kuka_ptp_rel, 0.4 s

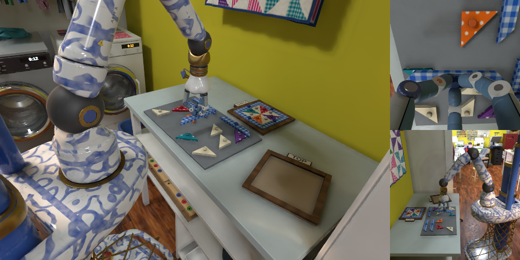R joints 5 23 -4 117 2 39 40, 465 -61 89, 3 -1 -100, 64 -77 2, 10, tips 0 -13 147, 12 7 146, -11 6 146. Torso joints 504. Base. Camera -168 -445 520, 70 43 -57, 55 -83 4

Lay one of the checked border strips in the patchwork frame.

PTP_REL {A1 10.52, A2 -8.52, A3 -2.18, A4 10.82, A5 -0.48, A6 -17.97, A7 -15.70}
GRIP(0.0)
